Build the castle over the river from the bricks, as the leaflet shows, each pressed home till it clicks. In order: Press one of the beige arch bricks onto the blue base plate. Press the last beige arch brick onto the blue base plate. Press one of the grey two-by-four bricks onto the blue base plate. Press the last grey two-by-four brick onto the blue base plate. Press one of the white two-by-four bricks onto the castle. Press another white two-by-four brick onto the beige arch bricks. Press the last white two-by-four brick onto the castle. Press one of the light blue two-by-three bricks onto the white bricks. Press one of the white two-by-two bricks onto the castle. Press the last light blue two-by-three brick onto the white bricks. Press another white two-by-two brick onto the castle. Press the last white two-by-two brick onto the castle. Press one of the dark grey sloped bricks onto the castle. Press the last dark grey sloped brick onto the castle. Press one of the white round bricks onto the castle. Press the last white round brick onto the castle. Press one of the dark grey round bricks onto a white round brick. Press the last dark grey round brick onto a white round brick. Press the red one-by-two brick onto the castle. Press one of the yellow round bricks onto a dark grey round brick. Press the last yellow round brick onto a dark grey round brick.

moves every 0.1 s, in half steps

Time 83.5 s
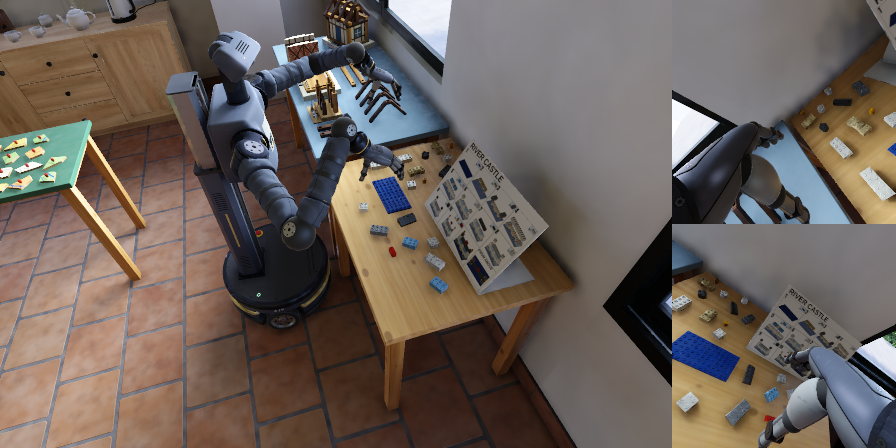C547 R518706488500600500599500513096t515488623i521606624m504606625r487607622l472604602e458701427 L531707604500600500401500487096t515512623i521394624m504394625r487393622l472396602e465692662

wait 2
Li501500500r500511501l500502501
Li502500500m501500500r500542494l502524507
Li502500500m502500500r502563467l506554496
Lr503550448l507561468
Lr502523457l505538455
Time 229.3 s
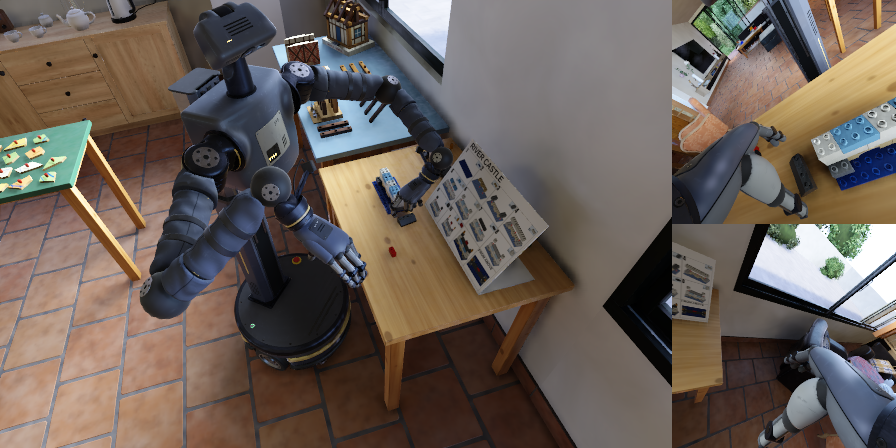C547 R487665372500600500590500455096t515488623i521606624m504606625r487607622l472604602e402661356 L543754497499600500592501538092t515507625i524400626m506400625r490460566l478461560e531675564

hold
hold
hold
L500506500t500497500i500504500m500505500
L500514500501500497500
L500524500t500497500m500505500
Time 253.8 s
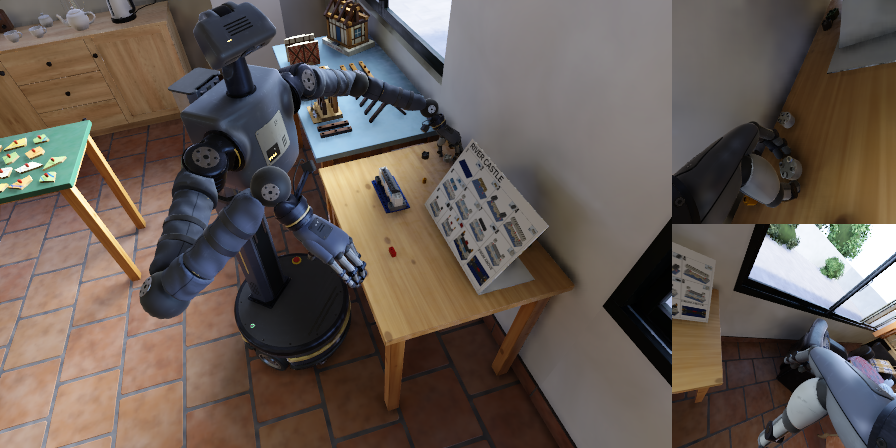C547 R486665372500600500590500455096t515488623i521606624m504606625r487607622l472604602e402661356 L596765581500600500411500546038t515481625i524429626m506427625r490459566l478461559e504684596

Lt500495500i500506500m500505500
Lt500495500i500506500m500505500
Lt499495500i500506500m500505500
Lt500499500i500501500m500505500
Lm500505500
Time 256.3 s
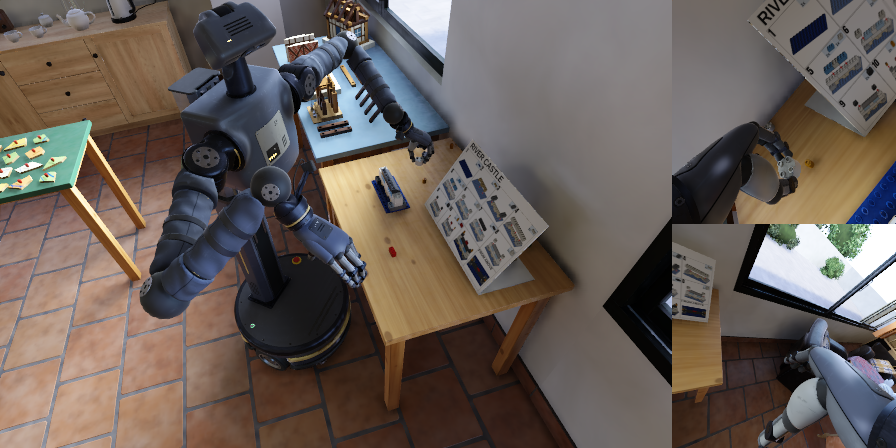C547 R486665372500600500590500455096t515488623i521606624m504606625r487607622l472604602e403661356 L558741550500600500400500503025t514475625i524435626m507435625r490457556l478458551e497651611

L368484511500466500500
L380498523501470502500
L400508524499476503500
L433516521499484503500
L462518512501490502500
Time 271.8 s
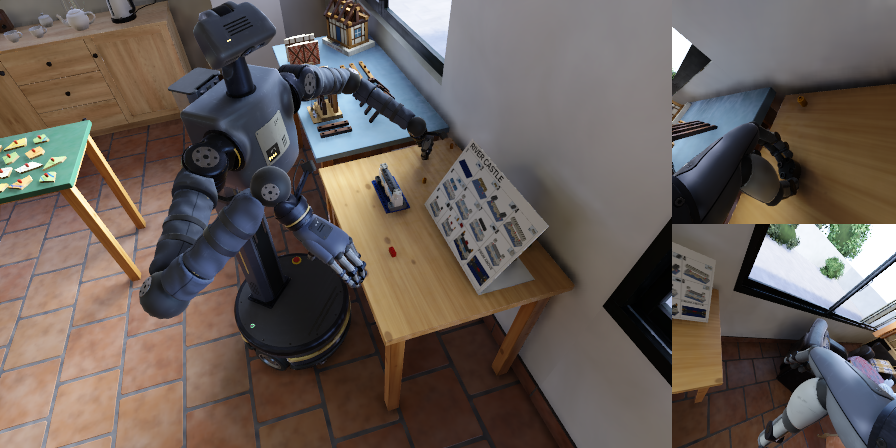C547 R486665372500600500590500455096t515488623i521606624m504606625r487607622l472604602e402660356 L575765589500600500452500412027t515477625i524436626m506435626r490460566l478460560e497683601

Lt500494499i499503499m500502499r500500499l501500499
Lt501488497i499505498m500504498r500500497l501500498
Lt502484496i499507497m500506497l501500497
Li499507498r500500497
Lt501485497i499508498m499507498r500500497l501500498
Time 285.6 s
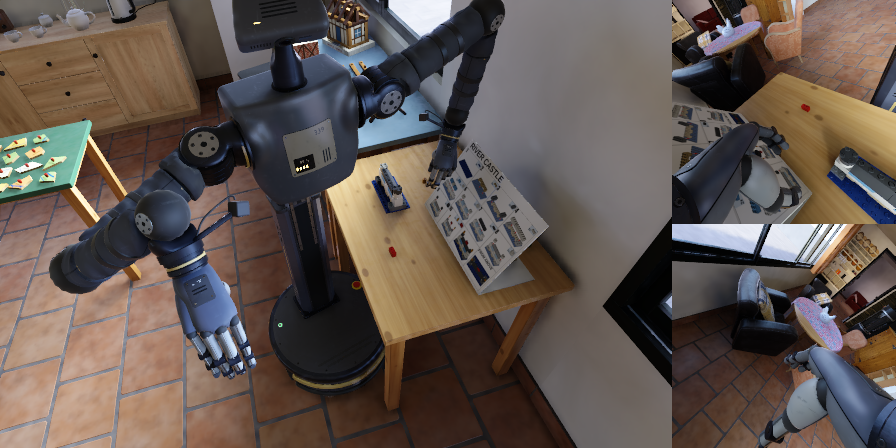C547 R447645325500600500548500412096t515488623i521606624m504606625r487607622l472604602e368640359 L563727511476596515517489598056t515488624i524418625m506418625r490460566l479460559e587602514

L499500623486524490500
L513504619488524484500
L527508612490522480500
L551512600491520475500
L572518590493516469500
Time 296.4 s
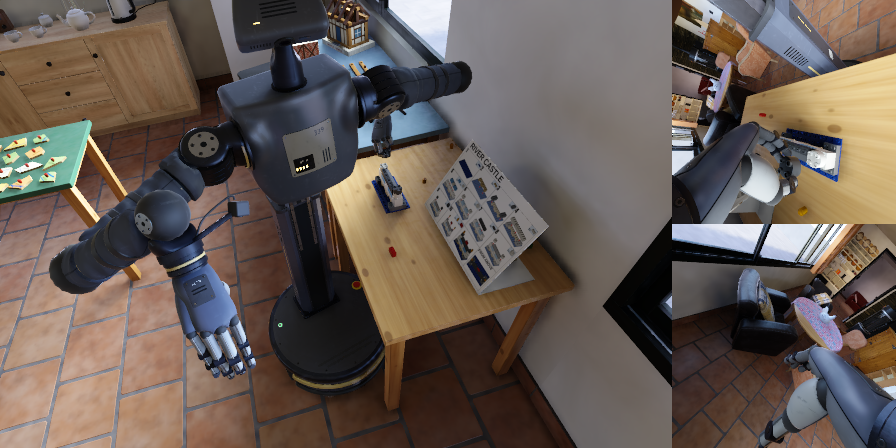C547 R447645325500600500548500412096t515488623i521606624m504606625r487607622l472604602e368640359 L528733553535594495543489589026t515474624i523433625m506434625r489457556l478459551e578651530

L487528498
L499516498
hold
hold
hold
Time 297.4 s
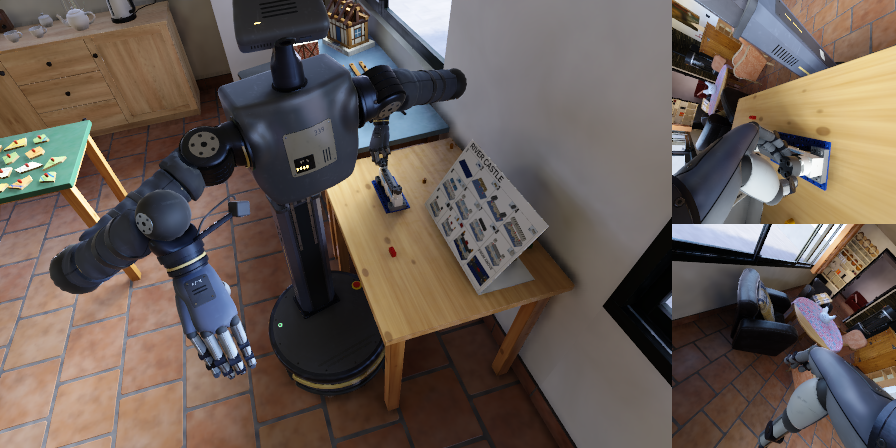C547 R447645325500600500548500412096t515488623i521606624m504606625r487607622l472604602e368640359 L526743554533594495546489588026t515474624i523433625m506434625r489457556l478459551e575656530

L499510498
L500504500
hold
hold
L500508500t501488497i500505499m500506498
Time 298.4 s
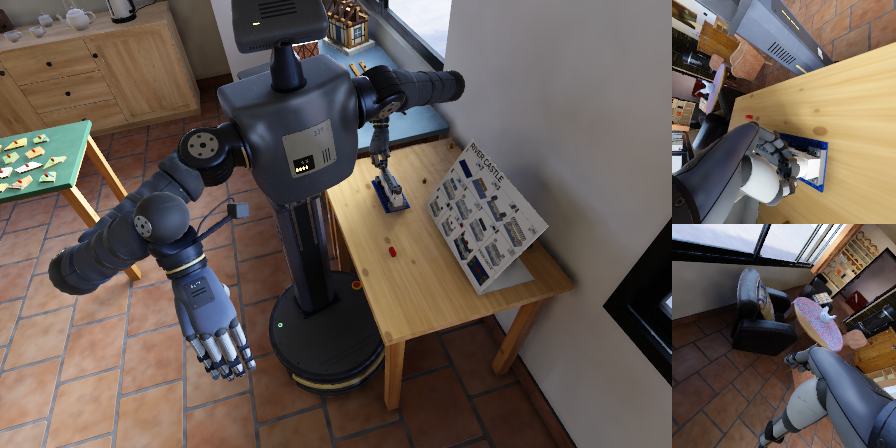C547 R447645324500600500548500412096t515488623i521606624m504606625r487607622l472604602e368640359 L526746554533594496546488588025t514475624i523435624m506436624r490457556l478459551e574657530

L500510500
L501502502i499511497
L501502502
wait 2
L498502501t502477493i499509497m499510496
L500500500t500492498i499503499m500504499
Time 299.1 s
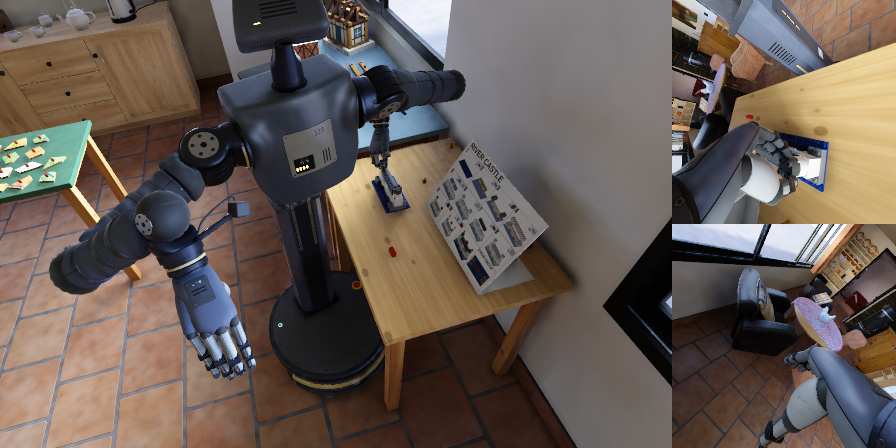C547 R447645324500600500548500412096t515488623i521606624m504606625r487607622l472604602e368640359 L526745554533594496546488588025t515474624i524434625m507435624r490457556l478459551e575657530

Lt500501500i500499500m500499500
L500498500t500502500i500498500m500498500
L499484498t500503500i500497500m500497500
L499466494499502503500t500504500i500496500m500496500
L498444473495510508500t500508500i500492501m500492501r500502504l500501504
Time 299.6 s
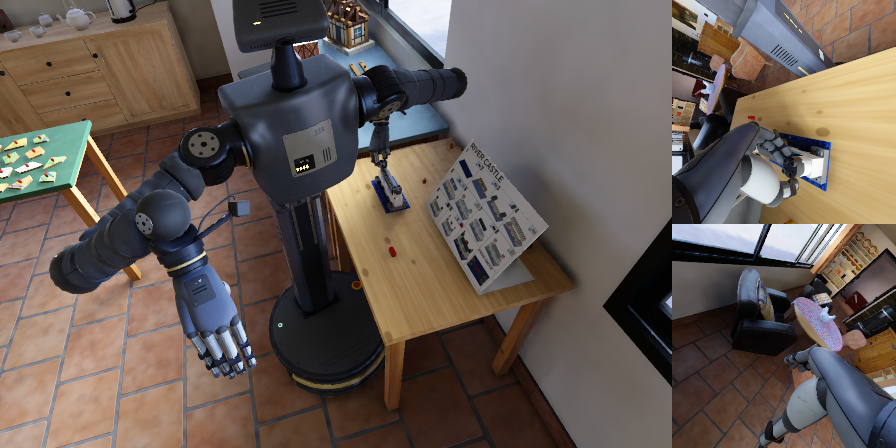C547 R447645325500600500548500412096t515488623i521606624m504606625r487607622l472604602e368640359 L526741553532595496547488588033t515478624i524430625m507432625r490457556l478459551e576654530

L493430448490518514500t500505500i500494501r500501503l500501503
L489444415485530521500m500495500r500502507l501502506
L484470387479540527500i500499500r500500504l501500503
L477494375477544528500r500500504l500500503
L469512378478544525500m500499500r500500502l500500502
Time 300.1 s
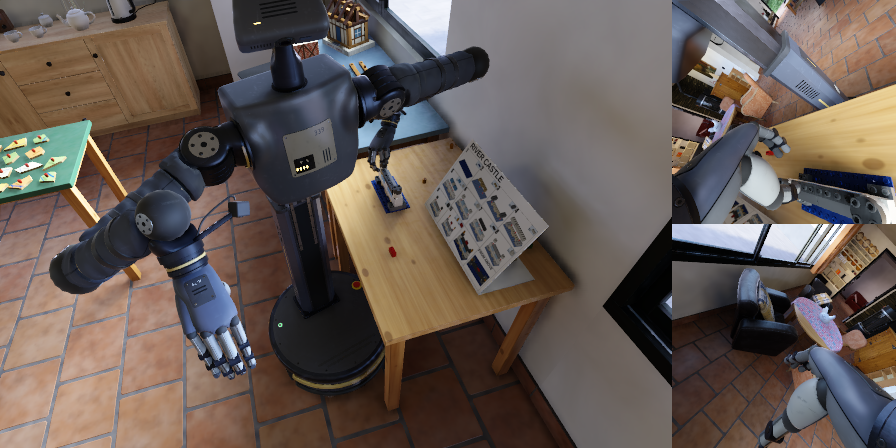C547 R447645325500600500548500412096t515488623i521606624m504606625r487607622l472604602e368640359 L522730528509597476570511571044t515483624i524424625m507424625r490459563l478460557e587636522

L459528384479538520500r500500502
L450540390481532514500
L451548391486526508500r500500501l501500501
L460554390497522502500r500501501
L489550384510518496500l501500501
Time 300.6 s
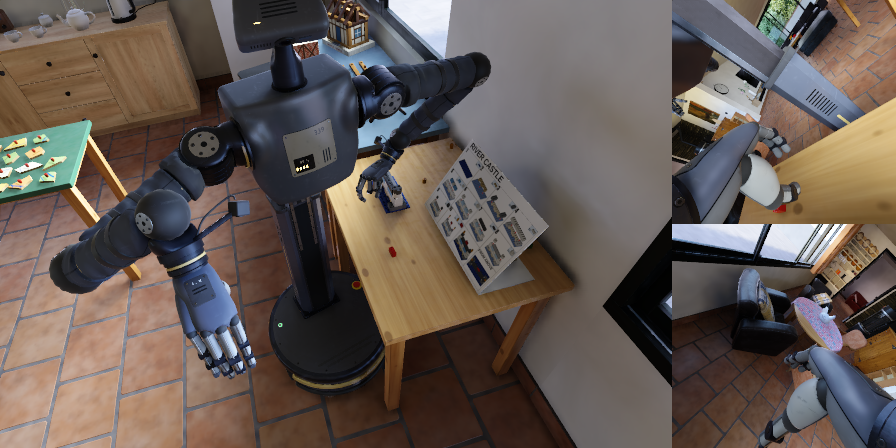C547 R447645325500600500548500412096t515488623i521606624m504606625r487607622l472604602e368640359 L510741498491593464585526546045t515483624i524424625m507424625r490459565l479461559e587642520

L519540382518518491500r500501501
L532526407521516492500
L531516436519510493500
L529512452516508492500
L528510454515508493500
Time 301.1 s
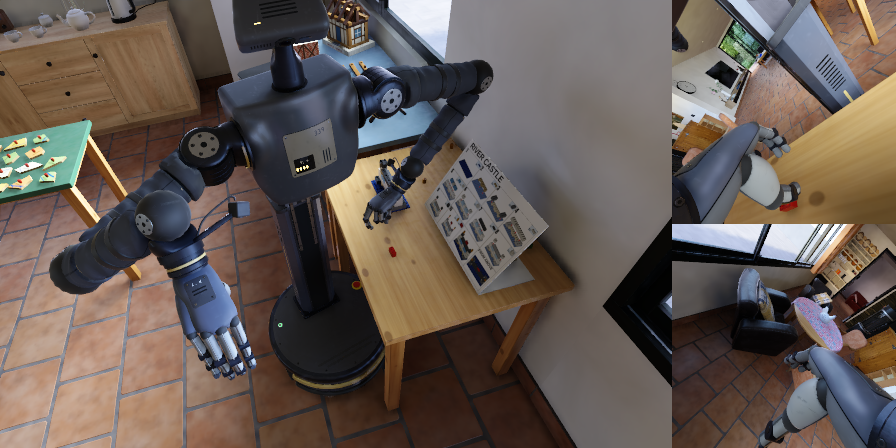C547 R447645324500600500548500412096t515488623i521606624m504606625r487607622l472604602e368640359 L516748477494598479591514539045t515483624i524424625m507424625r490460566l479461559e589645516

L533514444517508494500
L544520430523510491500e498538485
L542520431523510491500
L529516456517506494500
L516512476510504496500
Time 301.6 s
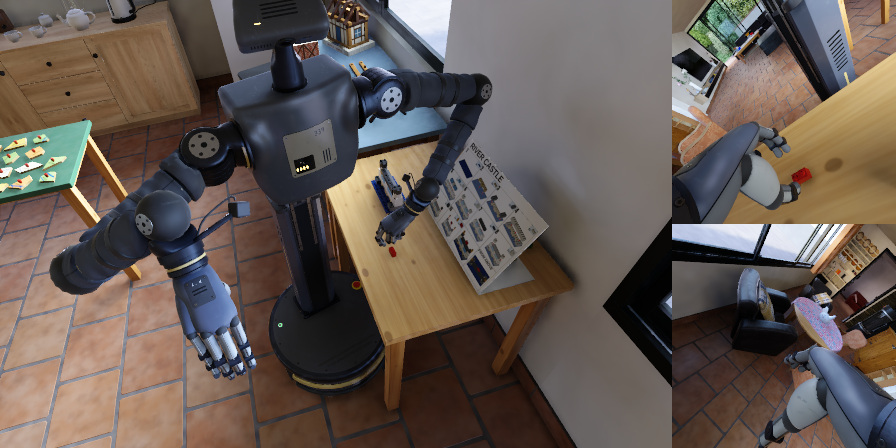C547 R447645324500600500548500412096t515488623i521606624m504606625r487607622l472604602e368641359 L525753462499600497595502532045t515483624i524424625m507424625r490460566l479461559e588653512

hold
hold
L501500502
hold
hold
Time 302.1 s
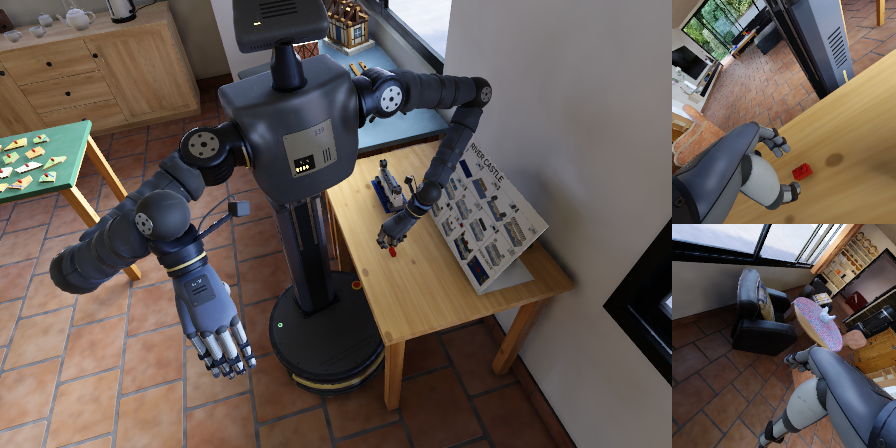C547 R447645325500600500548500412096t515488623i521606624m504606625r487607622l472604602e368641359 L527754460500600500595500531045t515483624i524424625m507424625r490460566l479461559e588654511

L500522500t500495500i500505500m500504500
L499544503500502500500
L498548501t500495500i500505500m500504500
L500540500t500496500i500505500m500504500
L500528500t500496500i500505500m500504500
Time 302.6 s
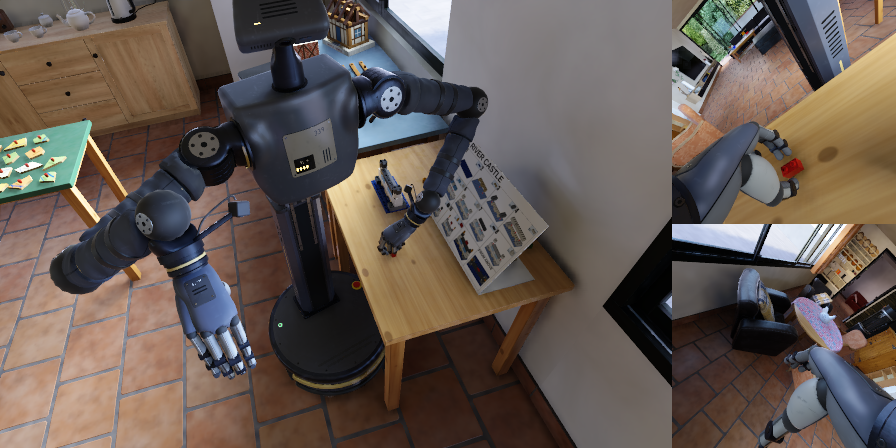C547 R447645325500600500548500412096t515488623i521606624m504606625r487607622l472604602e368641359 L527763460500600500595500530034t515478624i524430625m506429625r490460566l479461559e587661510

L500518500t500496500i500505500m500504500
L500508500t500496500i500505500m500504500
Lt500496500i500505500m500504500
Lt500496500i500506500m500504500
Lt500496500i500506500m500504500
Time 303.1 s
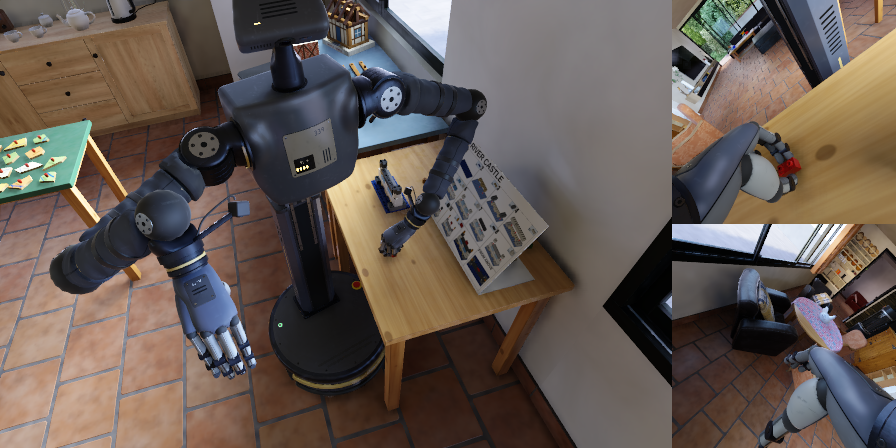C547 R447645325500600500548500412096t515488623i521606624m504606625r487607622l472604602e368641359 L527765460500600500595500530019t515471624i524440626m506436625r490460566l479461559e586663509

Lt500496500i500506500m500504500
Lt499496500i500506500m500504500
Lt499500500i500501499m500504500
Lm500505500
Lt501497499i499503499m499500500
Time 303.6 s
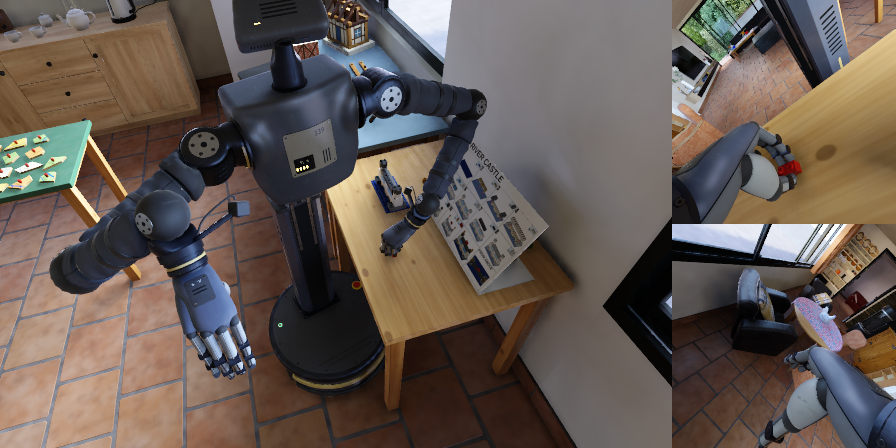C547 R447645325500600500548500412096t515488623i521606624m504606625r487607622l472604602e368641359 L527765460500600500595500530014t515471625i524443625m507441625r490460566l479461559e586663509

Lt501490498i499506499m500501499r500500499l500500499
Lt502485496i498508498m500503498r500500497l500500497
Lt502483495i498509497m500506497
L500498500r500500497l501500497
L499486503i498510497r500500497l501499498
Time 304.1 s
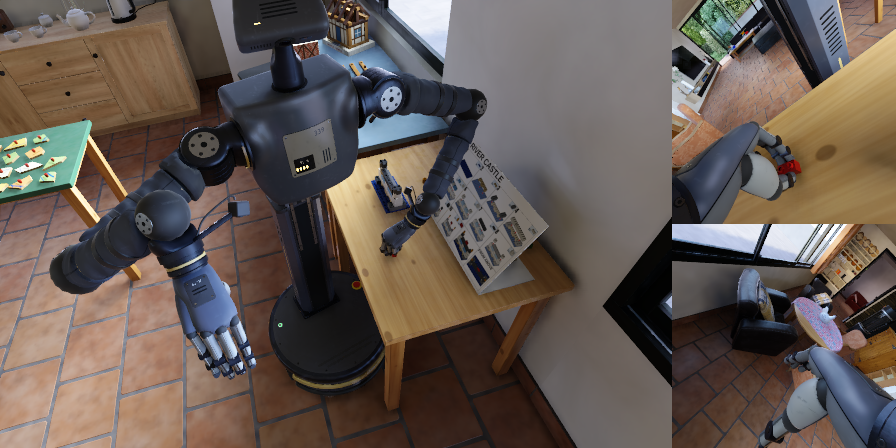C547 R447645325500600500548500412096t515488623i521606624m504606625r487607622l472604602e368641359 L527765460500600500595500530011t515468624i524444626m506441625r490460563l479461556e586662509

L497470511500502500500l501499498
L492452533r500500497l500500498
L486438558503502501500
L481432583r500499497l500500498
L476434595503502501500
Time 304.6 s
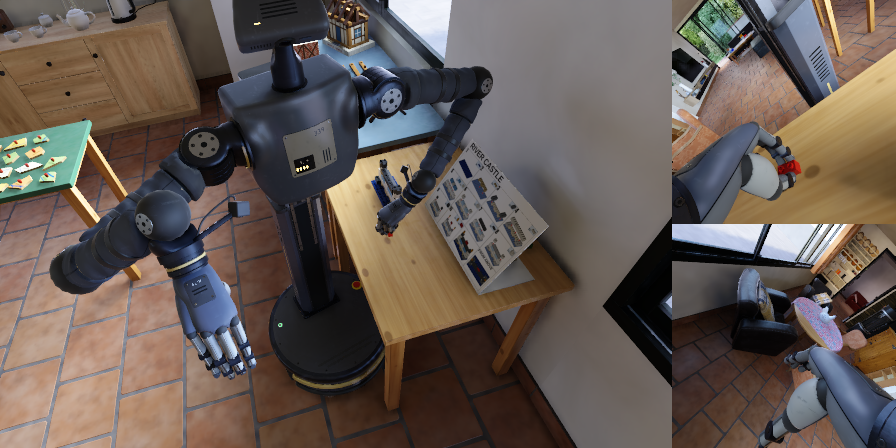C547 R447645325500600500548500412096t515488623i521606624m504606625r487607622l472604602e368641359 L524752472500600501596500529011t514468624i524444626m506441625r490460559l479460553e589648515

L472434600504502502500
L472430595504502502500i498510496r500499498l500499499
L471424591502502503500
L475426589500502504500
L495450598498504504500r499499499l500499499
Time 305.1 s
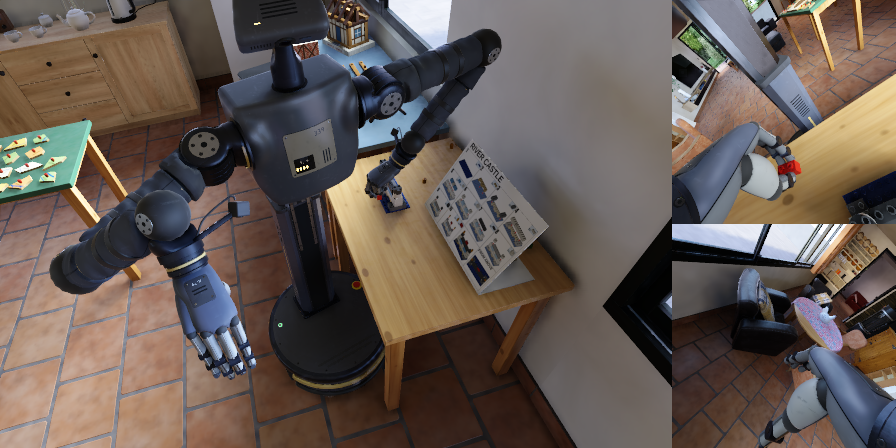C547 R447645325500600500548500412096t515488623i521606624m504606625r487607622l472604602e368641359 L517731500497600503596502527011t514468624i524445626m506441625r490459556l478459552e590624517

L518478609
L536506614497504499500
L543522612498506497500
L542528599498504497500
L538530580498504497500
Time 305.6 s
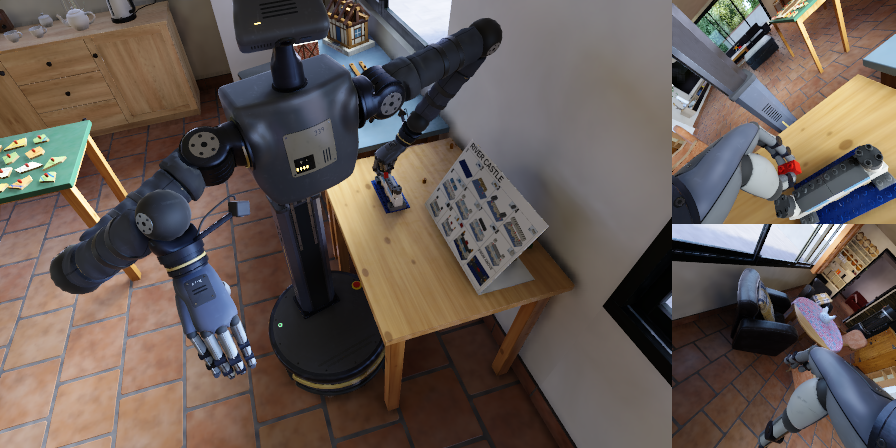C547 R447645325500600500548500412096t515488623i521606624m504606625r487607622l472604602e368641359 L526733526499600500597501524011t514468624i524445626m506441625r490458556l478458551e589617517

L525526555
L513518529
L506510513
L502504503499500498500
hold
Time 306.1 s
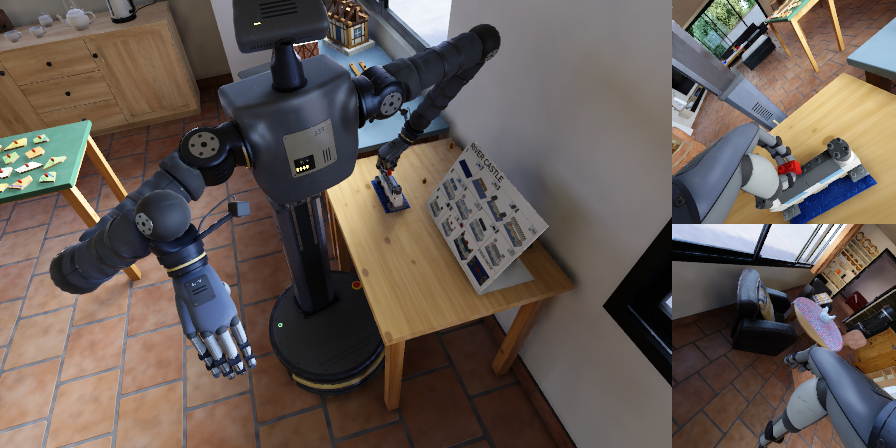C547 R447645325500600500548500412096t515488623i521606624m504606625r487607622l472604602e368641359 L529737534500600499597500523011t514468624i524445626m506441625r490458556l478458551e589621518

hold
L497514499503484501500
L496526498506468501500
L499528498504476502500
L500522500
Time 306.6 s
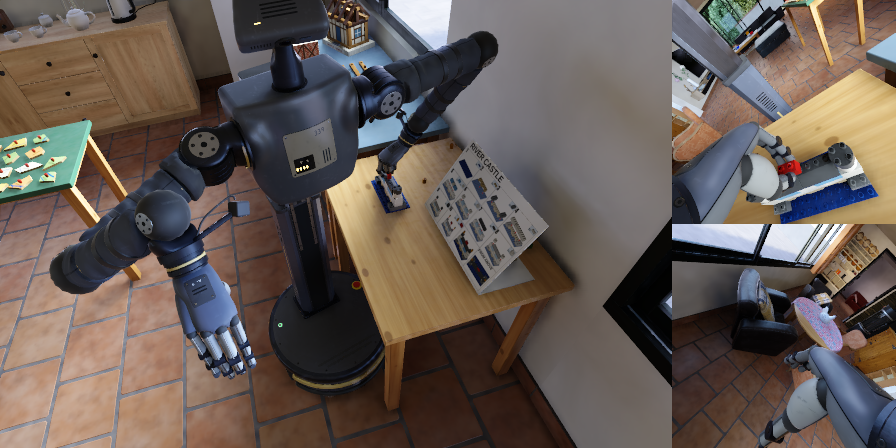C547 R447645325500600500548500412096t515488623i521606624m504606625r487607622l472604602e368641359 L529741534499600502593500537011t514468624i524445626m506441625r490458556l478458551e589626519

L500516500
L500510500t503485496i497511496m499505499r500499500
hold
hold
hold
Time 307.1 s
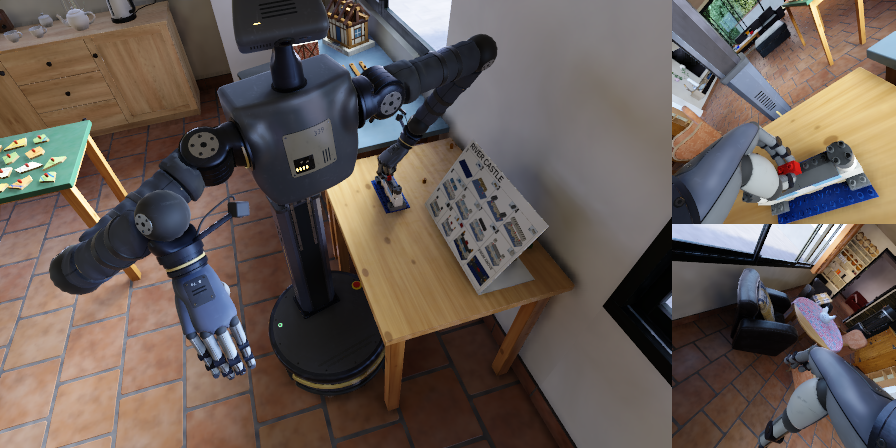C547 R447645325500600500548500412096t515488623i521606624m504606625r487607622l472604602e368641359 L529743534499600502593501537011t514469625i524445626m506441625r490457556l478458551e589628519

L500500500500496500500
L500498500500494500500
hold
hold
L497502499
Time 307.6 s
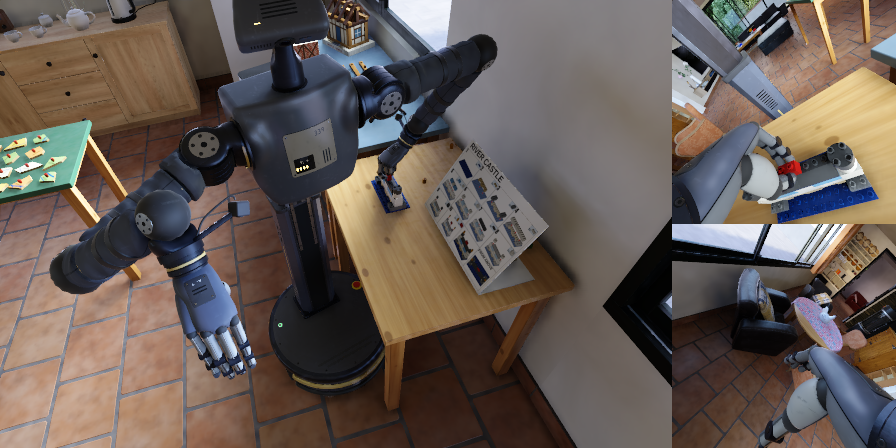C547 R447645325500600500548500412096t515488623i521606624m504606625r487607622l472604602e368641359 L529743534499600502592501539011t514469625i524445626m506441625r490457556l478458551e589628519

L497504499
L500504500
hold
hold
L500506500500498500500t504481494i497512495m500505497
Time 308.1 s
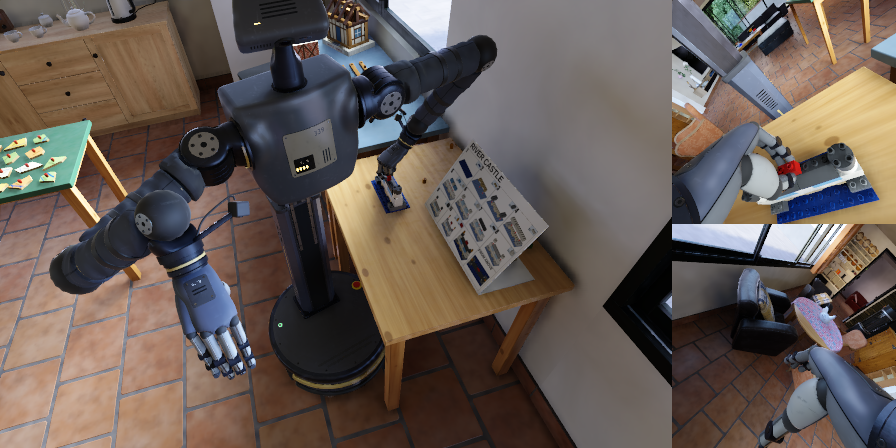C547 R447645325500600500548500412096t515488623i521606624m504606625r487607622l472604602e368641359 L529744534499600502592501540011t514469625i524445626m506441625r490457556l478458551e589629519

L500510500503498501500t504480494i497513495m500506497
L500514500
L502514499
Li498512495m500505498
hold
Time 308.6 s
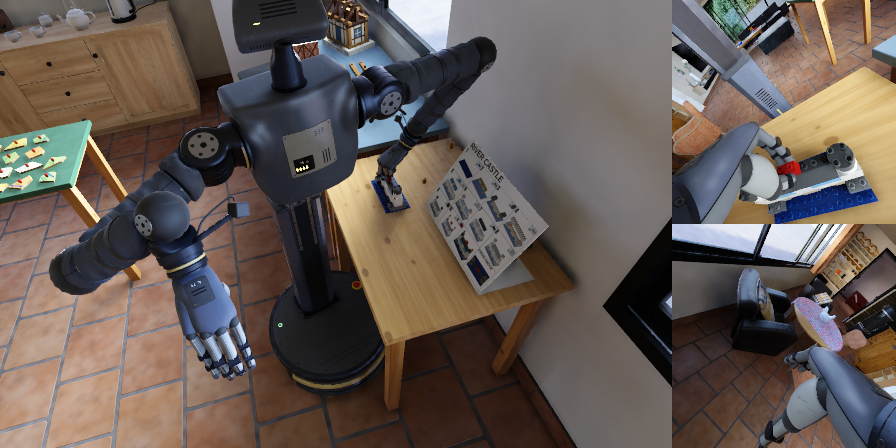C547 R447645324500600500548500412096t515488623i521606624m504606625r487607622l472604602e368640359 L528745534498600503591500540011t514469625i523446626m506442624r490457556l478458551e589630519

L500506500
L501502502
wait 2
L500502500t503485495i498509496m500503498
L500500500t501495499i499503499m500501500
Lt500501500i500499500m500499500
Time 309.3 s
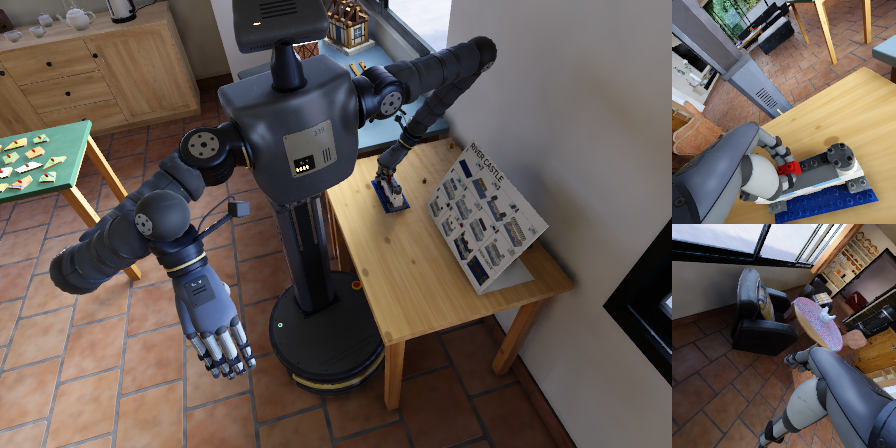C547 R447645325500600500548500412096t515488623i521606624m504606625r487607622l472604602e368641359 L528744534498600503591500540012t514470625i523445626m506441625r490457556l478458551e589629519

Lt500502500i500498500m500498500
Lt500503500i500497500m500497500
L501498502t500504500i500496500m500496500
L501486502t501510500i500484500m500488501r500500503l501502502
L504468502t501507499m500489500r500501504l500501503
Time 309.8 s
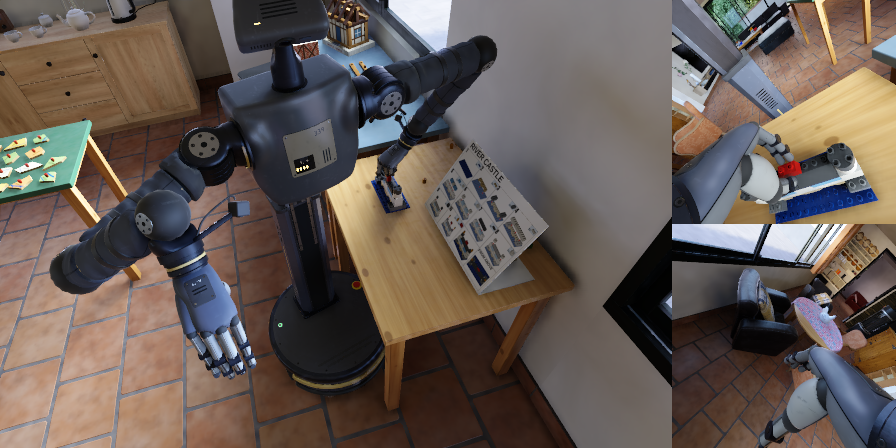C547 R447645325500600500548500412096t515488623i521606624m504606625r487607622l472604602e368641359 L529743534498600503592500540025t514476625i523438626m506435625r490457557l478459551e589628519

L520444506498504501500m500492500r500502507l501502506
L543434516497510499500l500501503
L572478528499516498500r500500503l501502503
L596534537499520498500r500500502l501501503
L606566542498522501500r500500502
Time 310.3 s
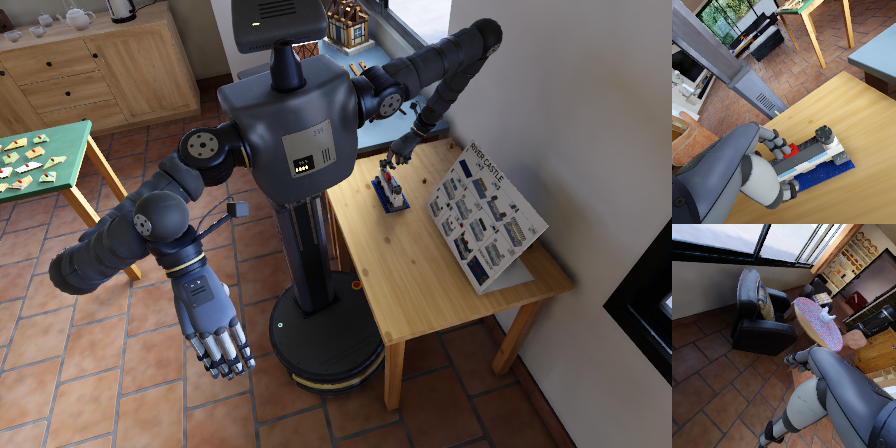C547 R446645324500600500548500412096t515488623i521606624m504606625r487607622l472604602e368641359 L543737539499600502595500530038t514480624i523427626m506427625r490459564l479461557e590618516

L605572541497520499500
L596562537499518498500r500501501
L583548531499518498500
L553536521499512498500
L527530509501506497500
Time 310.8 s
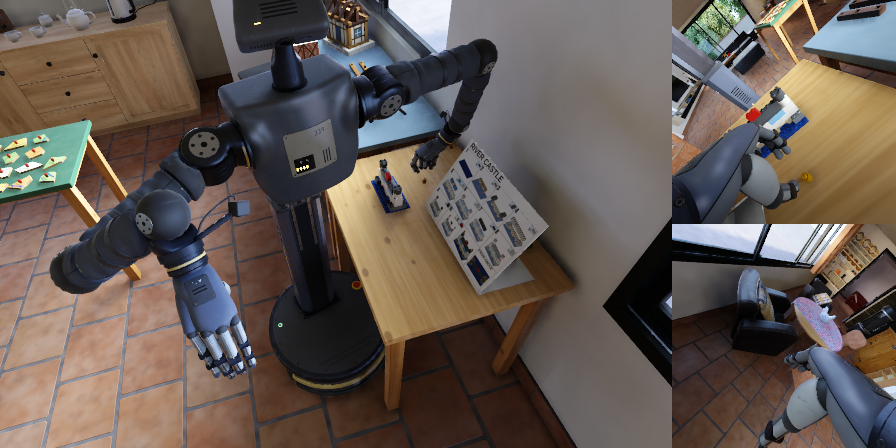C547 R447645325500600500548500412096t515488623i521606624m504606625r487607622l472604602e368641359 L566752548499600500599501514038t514480624i523427626m506427625r490460566l479461559e589632518

hold
L503506501
hold
hold
hold
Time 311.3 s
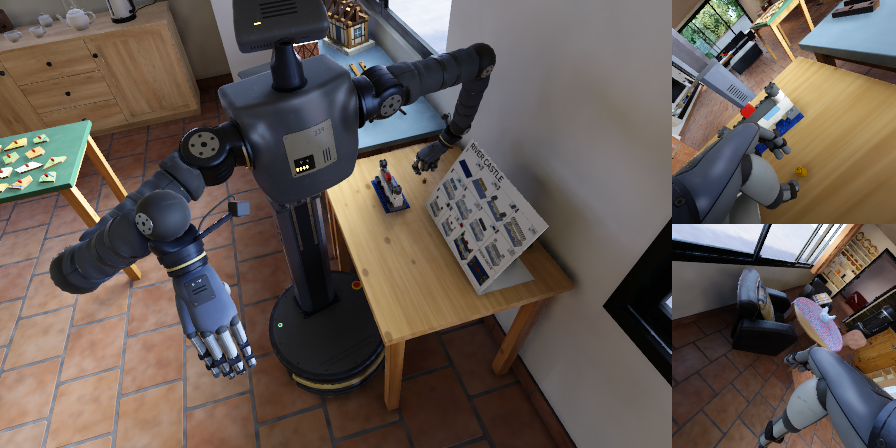C547 R447645325500600500548500412096t515488623i521606624m504606625r487607622l472604602e368641359 L568754549500600501599500513038t514480624i523427626m506427625r490460566l479461559e589634519

hold
L500522500t501496500i500506499m500505500
L499542498498500501500
L498546497i500506500m500505500
L500538500t500497500i500504500m500505500
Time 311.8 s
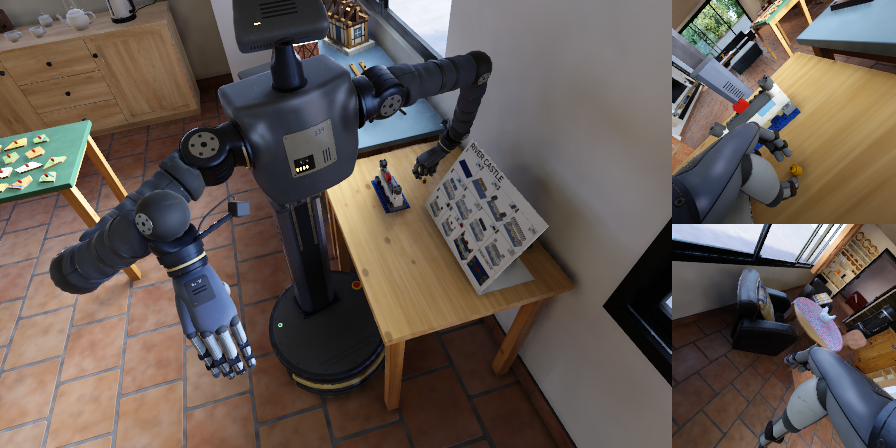C547 R447645325500600500548500412096t515488623i521606624m504606625r487607622l472604602e368641359 L567761548500600500599500514030t515477624i523433625m506432625r490460566l479461559e588640520

L500528500t500497500i500504500m500505500
L499518498i500505500m500505500
Lt500497500i500504500m500505500
Lt500497500i500504500m500505500
Lt500497500i500505500m500505500
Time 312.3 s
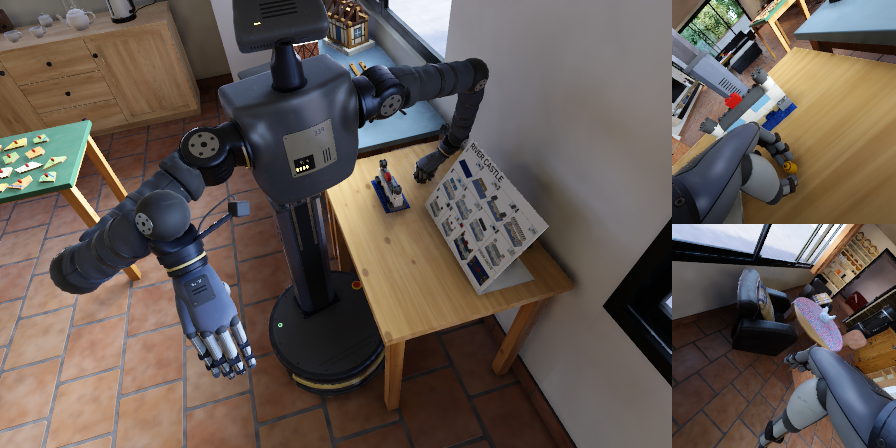C547 R447645325500600500548500412096t515488623i521606624m504606625r487607622l472604602e368641359 L567765548500600500599500513020t515473624i523439625m506439625r490460566l479461559e587644520

Lt500497500m500505500
Lt500496500i500505500m500505500
Lt500496500i500505500m500505500
Lt500501500i500505500m500505500
Lt500497499i500501499m500501499
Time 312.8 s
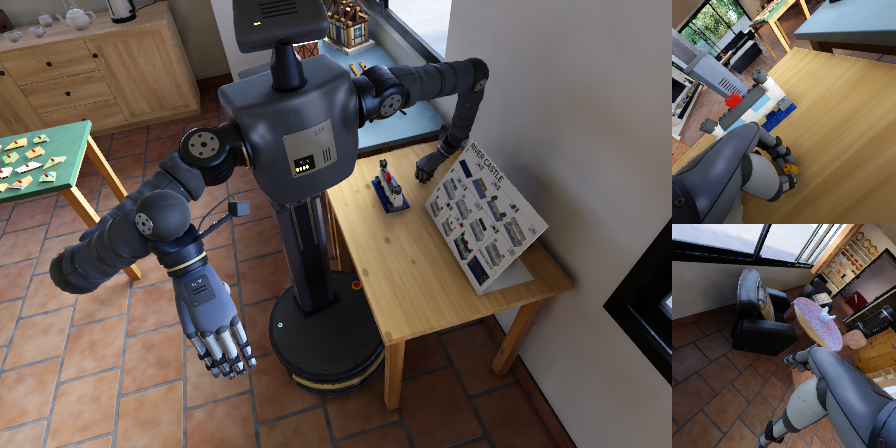C547 R447645325500600500548500412096t515488623i521606624m504606625r487607622l472604602e368641359 L567765548500600500599500513010t515470624i524445626m506446626r490460566l479461559e587644520

Lt500492498i499502498m500502498r500499499l500499499
Lt501486496i499503498m499503497r500500497l500500497
L500498500t501488497l501500497
L498484501i499506498m499505497r500500497l501499497
L494464501500504500500m500505498r500500497l501499497
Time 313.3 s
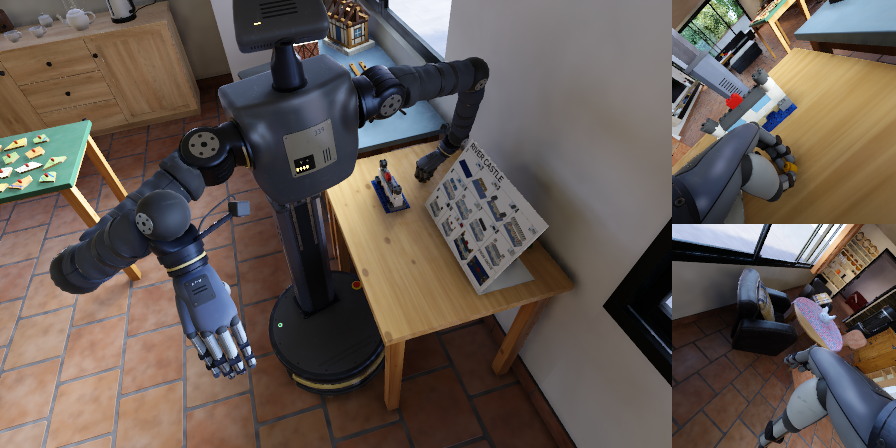C547 R447645325500600500548500412096t515488623i521606624m504606625r487607622l472604602e368641359 L567764548500600500599500514008t516468624i524444625m506446624r490460562l479461556e587643520

L470440505500514500500
L443422510500524500500m500504499r500500497l500500498
L417416514500536500500
L398416518500544500500r500499497l500499498
L393418517500548500500
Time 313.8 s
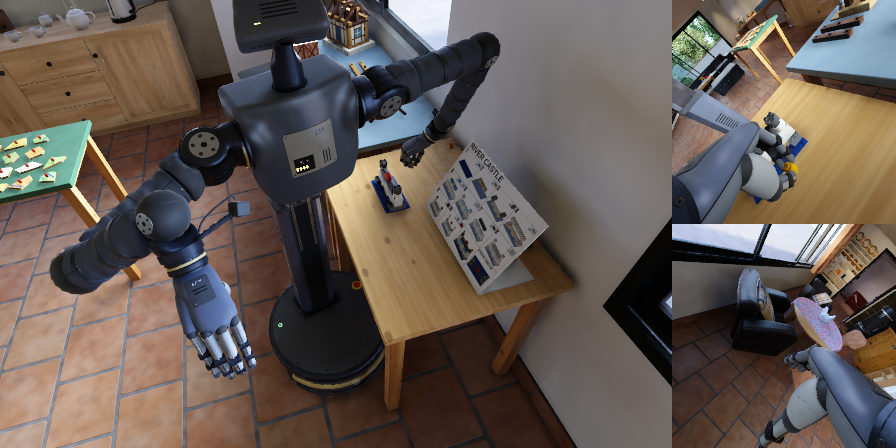C547 R447645325500600500548500412096t515488623i521606624m504606625r487607622l472604602e368641359 L550744551501600500599499487008t516468624i524445625m506447625r490460558l479460553e590624517

L393422517501548502500
L395450516501546502500
L403482515499542503500r500499499l500499499
L432506512498530501500
L463514509500516500500
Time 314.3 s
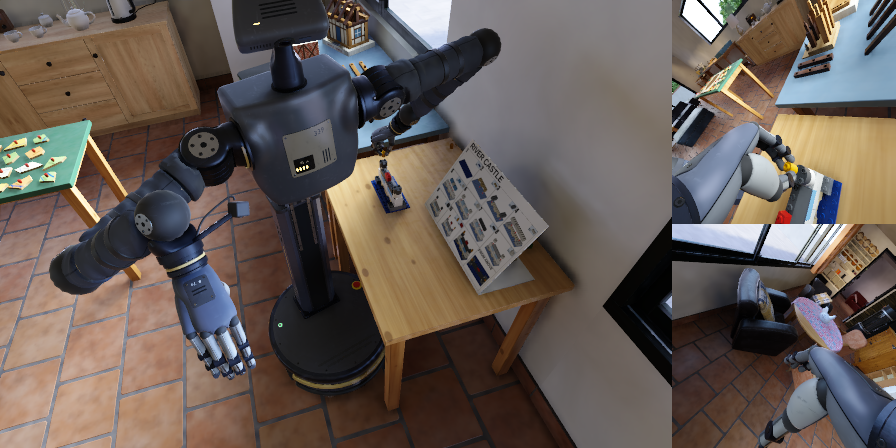C547 R447645325500600500548500412096t515488623i521606624m504606625r487607622l472604602e368641359 L526733555500600500588500452008t516468624i524445625m506447625r490459557l479459551e590625517

L487512506i498507498r499499499
L495504503
hold
hold
L504510500504500502500
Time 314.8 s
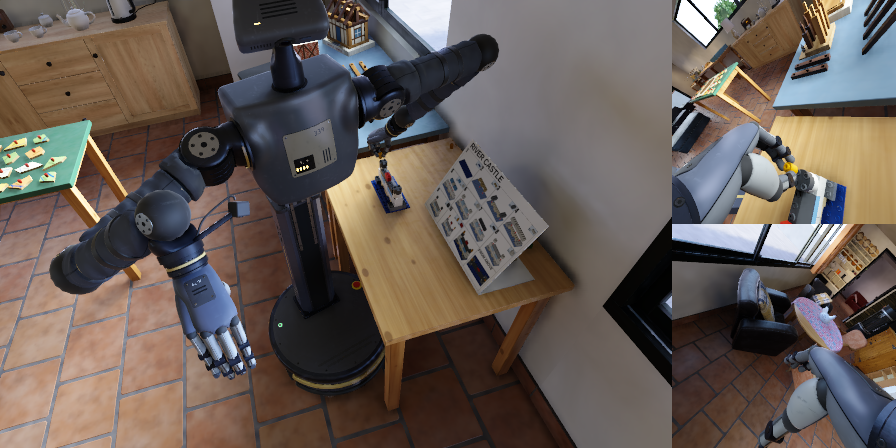C547 R447645325500600500548500412096t515488623i521606624m504606625r487607622l472604602e368641359 L523735556500600500586500448008t516468624i524445626m506447625r490458556l478458551e589628518

L505518497506500506500
L502518496
L501512497
L500506500
hold
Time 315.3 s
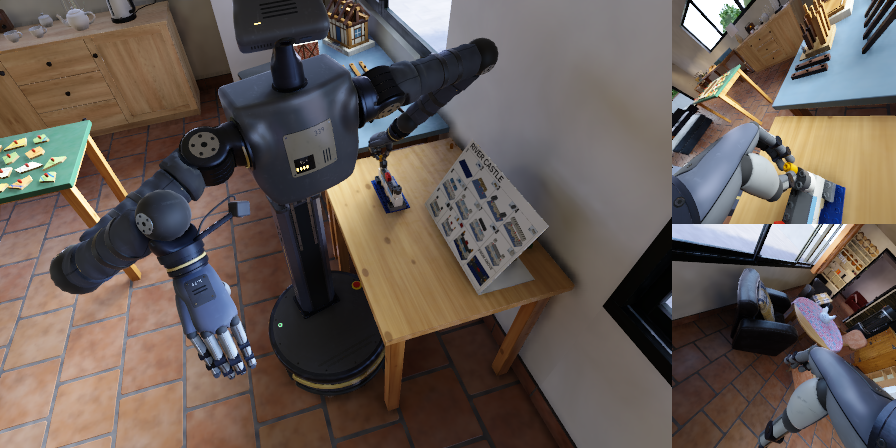C547 R447645325500600500548500412096t515488623i521606624m504606625r487607622l472604602e368641359 L524739555497600502586504448008t516468624i524445626m506447625r490458556l478458551e589630518

hold
hold
L500506500t500488497i498508497m500504498r500499500
L500510500t500485496i498510496m500506497
L500514500
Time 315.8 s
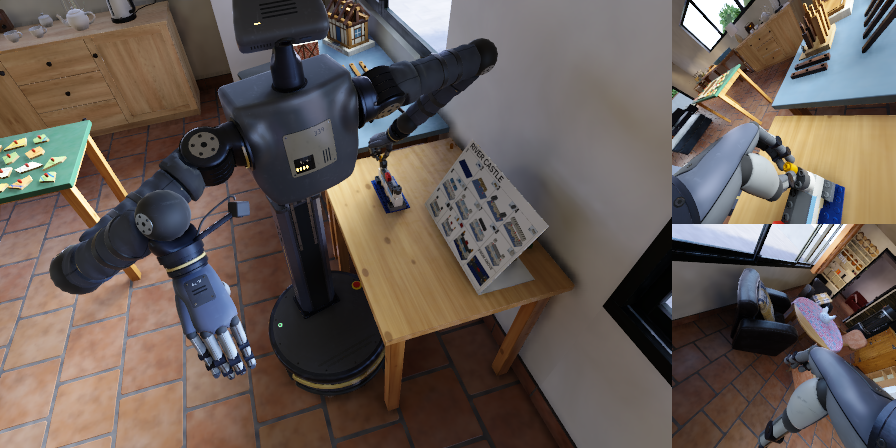C547 R447645325500600500548500412096t515488623i521606624m504606625r487607622l472604602e368641359 L524740555497600502586503448007t515468624i524445626m506447625r490457556l478458551e589631518

L500514500t501485495
Lm500505498
hold
L501506502
L501502502
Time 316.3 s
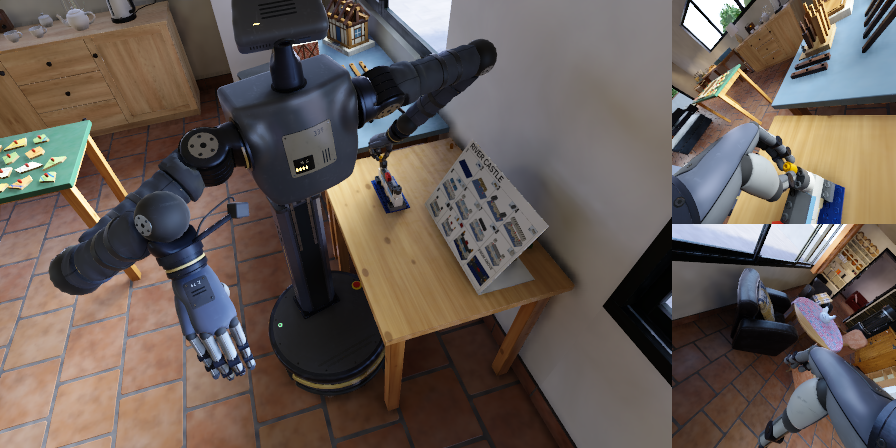C547 R447645324500600500548500412096t515488623i521606624m504606625r487607622l472604602e368641359 L524740555497600503586504448007t515468624i524445625m506447625r490457556l478458551e589631518

hold
hold
hold
L500502500t500492498i498505498m500503499
L500500500t500501500i500501500m500501500
Lt500502500i500499500m500499500
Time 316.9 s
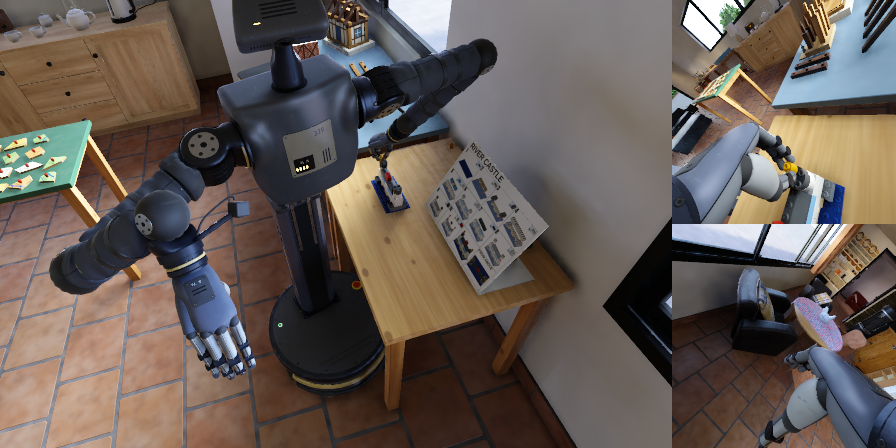C547 R447645325500600500548500412096t515488623i521606624m504606625r487607622l472604602e368641359 L524740555497600502586503448008t515468624i524445626m507447625r490457556l478458551e589631518

Lt500503500i500498500m500497500
Lt500503500i500496500m500496500
L501500502t500507500i501488500m500487500r500501502l500501501
L501490502t500511500i500483499m500481499r500500504l501503503
L502476503500502500500t500508500i499487499m500485500r500501504l501502505
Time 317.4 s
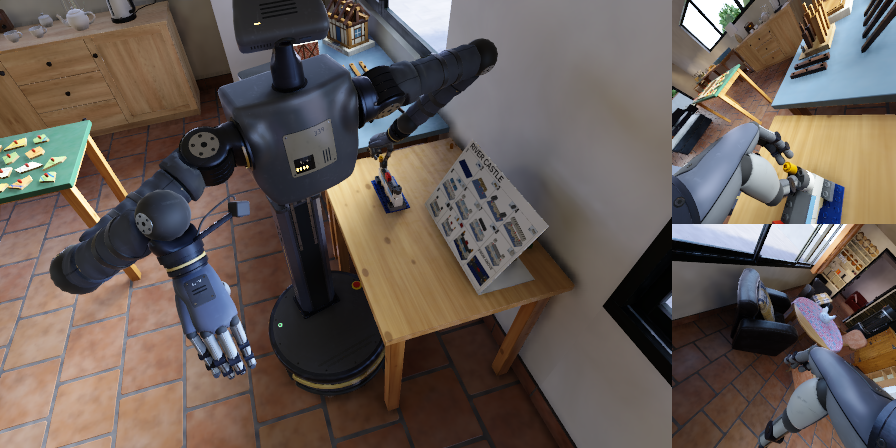C547 R447645325500600500548500412096t515488623i521606624m504606625r487607622l472604602e368641359 L524739555497600502586503448029t515477624i525433626m506434625r490458558l478460552e589630518

L515450509500508500500t500503501i499494500
L536432520502518499500m500499501r500503504l500500502
L565450537502532496500t500499500r500502504l500500502
L592482554502544496500r500501504
L606510561502550496500r500500502l500500502
